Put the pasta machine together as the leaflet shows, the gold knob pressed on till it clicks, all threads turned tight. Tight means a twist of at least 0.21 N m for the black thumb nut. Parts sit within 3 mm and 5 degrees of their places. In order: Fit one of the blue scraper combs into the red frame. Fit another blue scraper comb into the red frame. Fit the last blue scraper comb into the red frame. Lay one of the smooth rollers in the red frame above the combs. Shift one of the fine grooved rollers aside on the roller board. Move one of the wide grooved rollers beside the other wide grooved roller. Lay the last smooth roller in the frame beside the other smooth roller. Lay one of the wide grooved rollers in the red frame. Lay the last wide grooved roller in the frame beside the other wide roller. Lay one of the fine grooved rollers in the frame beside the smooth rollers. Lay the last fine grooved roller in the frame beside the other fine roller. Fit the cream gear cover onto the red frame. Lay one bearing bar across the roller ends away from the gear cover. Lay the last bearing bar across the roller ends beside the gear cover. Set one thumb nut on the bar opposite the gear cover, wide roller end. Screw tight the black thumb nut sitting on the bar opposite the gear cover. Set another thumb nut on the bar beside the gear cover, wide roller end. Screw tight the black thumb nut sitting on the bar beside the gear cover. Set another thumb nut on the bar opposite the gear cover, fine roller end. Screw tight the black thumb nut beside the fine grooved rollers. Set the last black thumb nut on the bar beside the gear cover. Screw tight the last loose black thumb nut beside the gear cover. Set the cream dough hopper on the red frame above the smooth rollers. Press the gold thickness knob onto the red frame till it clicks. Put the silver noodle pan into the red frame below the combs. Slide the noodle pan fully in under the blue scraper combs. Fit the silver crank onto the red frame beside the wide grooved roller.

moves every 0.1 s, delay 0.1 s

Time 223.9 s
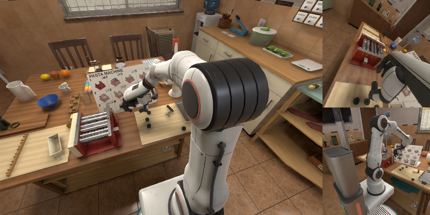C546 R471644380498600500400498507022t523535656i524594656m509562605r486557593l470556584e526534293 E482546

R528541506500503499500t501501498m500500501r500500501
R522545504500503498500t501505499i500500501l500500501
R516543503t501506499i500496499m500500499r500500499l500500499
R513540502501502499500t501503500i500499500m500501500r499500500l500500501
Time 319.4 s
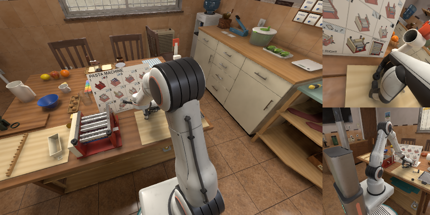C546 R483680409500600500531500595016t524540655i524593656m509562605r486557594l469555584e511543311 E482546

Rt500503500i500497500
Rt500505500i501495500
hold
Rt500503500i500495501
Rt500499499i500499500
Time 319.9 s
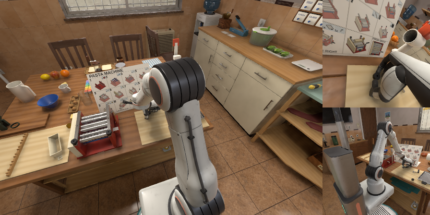C546 R483680409500600500531500595010t524544655i525590656m509562605r486557594l469555584e511543311 E482546

Rt501503498i501496498m500500496r500500497l501501497
Rt501507496i501493496m500499495r500500496l501501496
Rr500500496
Rt501508497i501492497m500500495r500500496l501501496
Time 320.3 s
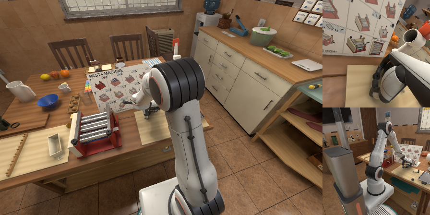C546 R483681409500600500531500595009t524545654i525588655m509561601r486557590l470556581e511543311 E482546

Rm500500495r500500496
Ri501493498r500501496l501501497
Rm500500496r500501496l500501497
Rm500500496r499501496l500501497
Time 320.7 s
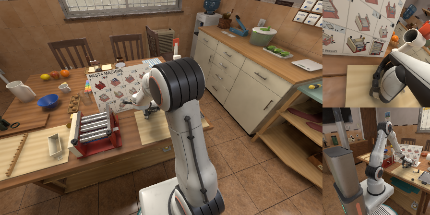C546 R483681409500600500531500595008t525545654i525587655m509561596r486558586l470557577e511543311 E482546

R501498500
R501489500m500501497r499501497l500501497
R500479498
R498471493500498500500
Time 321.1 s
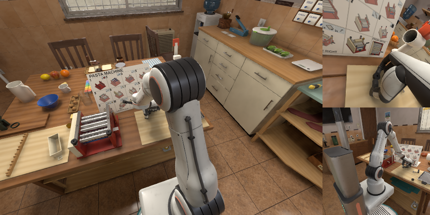C546 R483678409500600500531500595009t525545654i525588656m509562591r486558581l469559574e512541308 E482546

R495467487500495500500i501492497m500502498r500502498l500501499
R488464480499490500500
R480463476498486500500
R475466477497484500500
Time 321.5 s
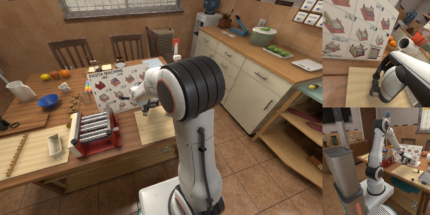C546 R479663402500600500521500598009t525545654i525587656m509564589r486560579l469560572e518535295 E482546

R471472481496483500500
R469478485496482500500
R468482488496481500500
R468485490496481500500
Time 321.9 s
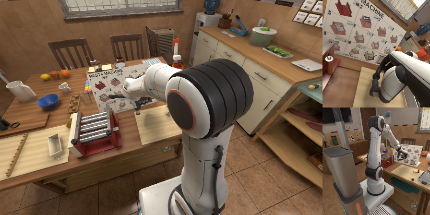C546 R464651394502600495491505599009t525545654i525587656m509564589r486560579l469560572e520533289 E482546

R467487492497482501500
R466489494497482501500
R466490496498482501500
R466493498499482502500
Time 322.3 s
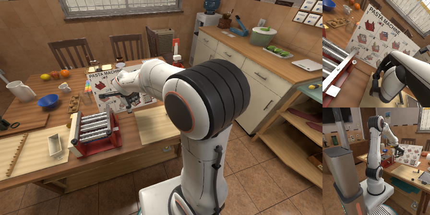C546 R451646391505600493468509594009t525545654i525587656m509564589r486560579l469560572e518534291 E482546

R466494500500482503500
R465494503500482503500
R464494505501482503500
R462495509503482504500
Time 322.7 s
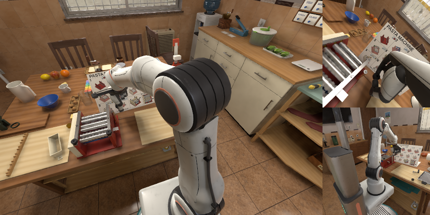C546 R434644392505600494440508580009t525545654i525587656m509564589r486560579l469560572e513537296 E482546

R463496513504483504500
R470497514503487504500
R478498513503491504500
R489498508
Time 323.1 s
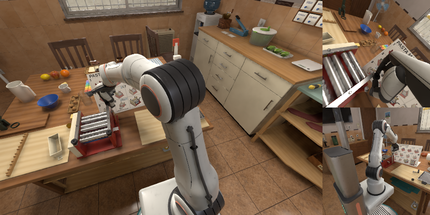C546 R421643397503600499426503567009t525545654i525587656m509564589r486560579l469560572e507541304 E482546

hold
hold
R501499500500500502500t501508498i502492496r500501500
hold
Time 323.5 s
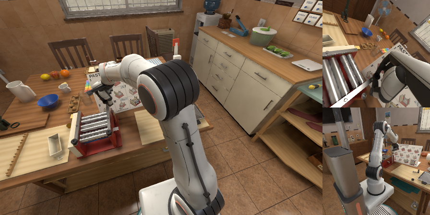C546 R419642399500600500424500565009t525545654i525587656m509564589r486560579l469560572e507541304 E482546

hold
hold
R502505499
R503509499
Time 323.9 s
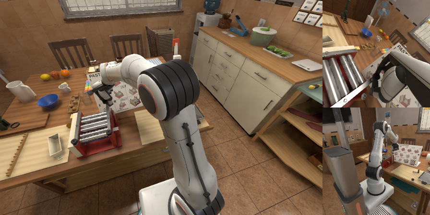C546 R419643399500600500424500565009t525545654i526587656m509564589r486561579l469560572e506541304 E482546

R503510499
R502506500
R501505499
R501505499500502500500
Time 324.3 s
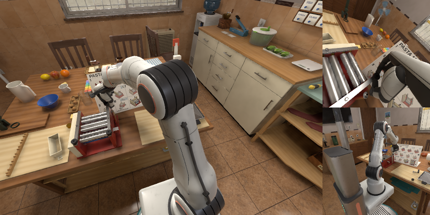C546 R419647399500600500424500565009t525545654i526587656m509564589r486561579l469560572e506542305 E482546

R501503499500508500500
R502501499500514500500
R502499498500517500500
R501499498500518500500
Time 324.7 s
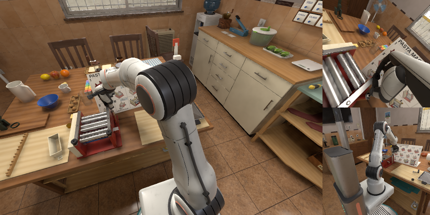C546 R420648399499600499437500578009t525546654i526587655m509564589r486561579l469560572e505541304 E482546

R501499498500518499500
R501499498501519499500
R501499498501519499500
R501498498501518499500
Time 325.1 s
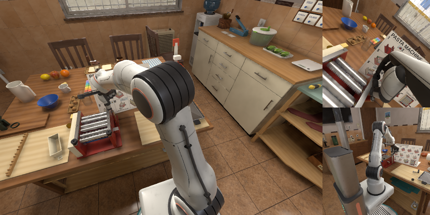C546 R420648399499600499461501592009t524546654i526587655m509564589r486561579l469560572e503541302 E482546

R501498499501519499500
R501498498501519500500
R501496499500513500500
R500494499
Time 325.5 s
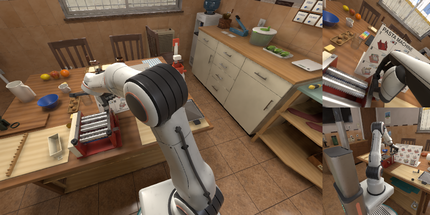C546 R420648398499600500485500599009t524546654i526587656m509564589r486561579l469560572e500542301 E482546

R500494499
hold
hold
R501499499
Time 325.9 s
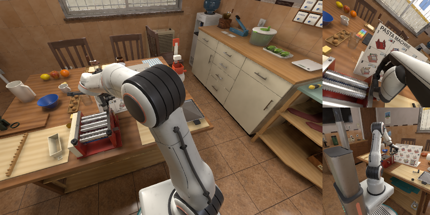C546 R420648398500600499486501599009t524546655i526588656m509564589r486561579l469560572e500542301 E482546

hold
hold
hold
R501499499
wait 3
Rt502506498i500493498
Rt501502499i500497499
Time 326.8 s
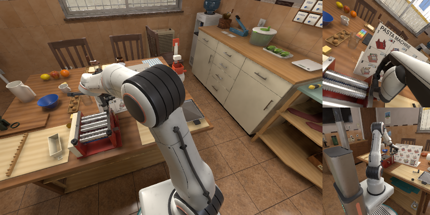C546 R420648398500600499486500599009t524546655i526587656m509564589r486561579l469560572e499542301 E482546

Rt500499500i501500500
Rt500499500i501501500
Rt500498500i500502500
Rt500498500i500502500
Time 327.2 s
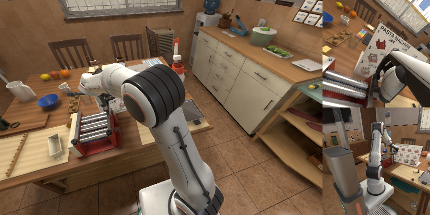C546 R420648398500600499486501599013t524543655i526590656m509564589r486561579l469560572e499542301 E482546

Rt500496500i500503500
Rt500497500i500503499
Ri499502500m500499505r500498503l501498503
Rm500498510r500499505l500498504
R501498500m500497511r501496507l500497508
